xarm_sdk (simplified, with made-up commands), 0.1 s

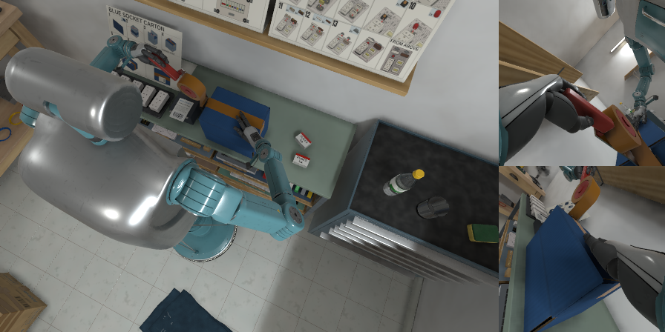R 395 -159 991, 24 30 -92, 55 74 39, 30, tips 55 104 74, 26 144 96, 4 154 101. L 430 230 1209, 9 -90 -43, -2 43 -90, 17, tips 13 -26 124, 23 -57 124, 3 -60 126. Base. Camera -62 -417 2072, 30 17 -94, 46 -89 -1
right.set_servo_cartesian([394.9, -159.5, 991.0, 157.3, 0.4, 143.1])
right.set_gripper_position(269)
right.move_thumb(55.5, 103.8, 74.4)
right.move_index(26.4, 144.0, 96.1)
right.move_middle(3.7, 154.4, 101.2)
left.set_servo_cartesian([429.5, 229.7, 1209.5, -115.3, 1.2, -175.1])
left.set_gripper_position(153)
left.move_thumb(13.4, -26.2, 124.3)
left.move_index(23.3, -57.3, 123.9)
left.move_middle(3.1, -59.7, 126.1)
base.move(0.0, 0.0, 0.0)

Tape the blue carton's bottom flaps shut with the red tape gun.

right.set_servo_cartesian([393.9, -160.3, 987.2, 158.4, 0.3, 143.4])
right.set_gripper_position(241)
right.move_thumb(55.8, 104.3, 74.7)
right.move_index(26.8, 142.3, 97.9)
right.move_middle(4.7, 148.4, 107.2)
left.set_servo_cartesian([429.4, 221.4, 1218.0, -113.3, 1.1, -175.2])
left.set_gripper_position(18)
left.move_thumb(22.8, -56.4, 114.2)
left.move_index(20.3, -40.7, 116.1)
left.move_middle(4.2, -47.6, 119.5)
